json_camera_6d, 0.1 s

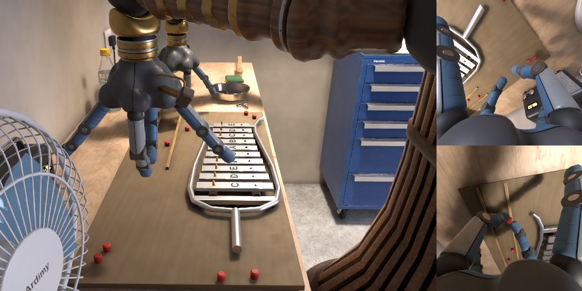R -126 -140 1238, -1 90 44, 58 37 -73, 10, tips 0 -14 179, 133 0 168, 0 16 179, -132 0 168. L -121 26 670, 0 89 45, -2 45 -89, 23, tips 0 21 179, 139 0 164, 0 -21 179, -143 0 160. Base. Camera 499, 0 -90 -44
{"right": {"position": [-0.126, -0.140, 1.238], "rotation": [0.816, -0.247, 0.523, 0.578, 0.368, -0.728], "gripper": 0.010, "thumb": [0.000, -0.014, 0.179], "index": [0.133, 0.000, 0.168], "middle": [0.000, 0.016, 0.179], "ring": [-0.132, 0.000, 0.168]}, "left": {"position": [-0.121, 0.026, 0.670], "rotation": [1.000, 0.010, -0.013, -0.016, 0.447, -0.894], "gripper": 0.023, "thumb": [0.000, 0.021, 0.179], "index": [0.139, 0.000, 0.164], "middle": [0.000, -0.021, 0.179], "ring": [-0.143, 0.000, 0.160]}, "base": [0.000, 0.000, 0.000]}

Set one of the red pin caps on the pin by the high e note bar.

{"right": {"position": [-0.090, -0.137, 1.205], "rotation": [0.801, -0.264, 0.538, 0.599, 0.356, -0.717], "gripper": 0.000, "thumb": [0.000, -0.010, 0.177], "index": [0.132, 0.000, 0.169], "middle": [0.000, 0.010, 0.177], "ring": [-0.132, 0.000, 0.168]}, "left": {"position": [-0.122, 0.026, 0.670], "rotation": [1.000, 0.011, -0.012, -0.016, 0.447, -0.895], "gripper": 0.023, "thumb": [0.000, 0.022, 0.179], "index": [0.148, 0.000, 0.156], "middle": [0.000, -0.021, 0.179], "ring": [-0.146, 0.000, 0.157]}, "base": [0.000, 0.000, 0.000]}
